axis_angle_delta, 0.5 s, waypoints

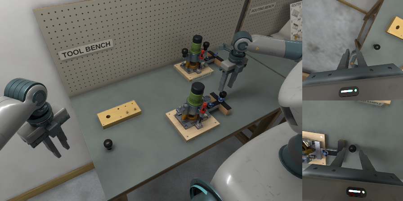R 515 -400 86, 0 0 -100, 0 -100 0, 54. L 487 405 171, 0 0 -100, 49 -87 0, 26. Base. Camera 38 309 761, 61 -34 -71, -49 -87 0

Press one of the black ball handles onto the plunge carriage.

right position: -0.1 0.0 -4.7; rotation: 0.28 -0.52 -0.80 0.5
left position: 0.0 0.0 0.0; rotation: -1.00 -0.03 -0.01 0.1
base: 0.0 0.0 0.0
